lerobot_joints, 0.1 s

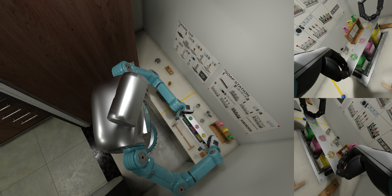R joints 45 38 -50 74 72 -52 -29, 542 -226 987, 1 2 -100, 68 73 2, 18, tips 15 32 124, 24 64 125, 6 64 125. L joints 37 15 -65 101 4 -84 63, 441 19 986, 4 0 -100, -100 7 -4, 17, tips 16 -32 124, 23 -63 125, 6 -64 124. Torso joints 480. Base. Camera 102 -235 2169, 4 34 -94, 98 -18 -2
{"right_j1.pos": 45.4, "right_j2.pos": 38.1, "right_j3.pos": -50.2, "right_j4.pos": 74.2, "right_j5.pos": 72.4, "right_j6.pos": -52.0, "right_j7.pos": -28.8, "right_grip.pos": 18, "right_thumb_x.pos": 15.0, "right_thumb_y.pos": 31.6, "right_thumb_z.pos": 123.7, "right_index_x.pos": 23.9, "right_index_y.pos": 64.3, "right_index_z.pos": 125.3, "right_middle_x.pos": 5.9, "right_middle_y.pos": 64.0, "right_middle_z.pos": 125.2, "left_j1.pos": 37.0, "left_j2.pos": 14.7, "left_j3.pos": -65.4, "left_j4.pos": 100.8, "left_j5.pos": 3.5, "left_j6.pos": -83.8, "left_j7.pos": 62.6, "left_grip.pos": 17, "left_thumb_x.pos": 16.2, "left_thumb_y.pos": -31.8, "left_thumb_z.pos": 123.6, "left_index_x.pos": 23.5, "left_index_y.pos": -62.8, "left_index_z.pos": 124.5, "left_middle_x.pos": 6.5, "left_middle_y.pos": -63.9, "left_middle_z.pos": 124.0, "t1.pos": 480.1, "forward.pos": 0.0, "left.pos": 0.0, "turn_left.pos": 0.0}

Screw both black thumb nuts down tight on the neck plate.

{"right_j1.pos": 40.0, "right_j2.pos": 39.0, "right_j3.pos": -48.5, "right_j4.pos": 85.1, "right_j5.pos": 46.6, "right_j6.pos": -50.9, "right_j7.pos": 9.0, "right_grip.pos": 2, "right_thumb_x.pos": 17.0, "right_thumb_y.pos": 45.6, "right_thumb_z.pos": 118.7, "right_index_x.pos": 22.9, "right_index_y.pos": 56.3, "right_index_z.pos": 122.3, "right_middle_x.pos": 6.0, "right_middle_y.pos": 55.0, "right_middle_z.pos": 121.2, "left_j1.pos": 41.0, "left_j2.pos": 22.5, "left_j3.pos": -67.5, "left_j4.pos": 102.3, "left_j5.pos": 18.2, "left_j6.pos": -67.9, "left_j7.pos": 45.0, "left_grip.pos": 2, "left_thumb_x.pos": 17.2, "left_thumb_y.pos": -53.8, "left_thumb_z.pos": 115.6, "left_index_x.pos": 22.5, "left_index_y.pos": -52.8, "left_index_z.pos": 121.5, "left_middle_x.pos": 6.3, "left_middle_y.pos": -54.6, "left_middle_z.pos": 120.3, "t1.pos": 481.0, "forward.pos": 0.0, "left.pos": 0.0, "turn_left.pos": 0.0}
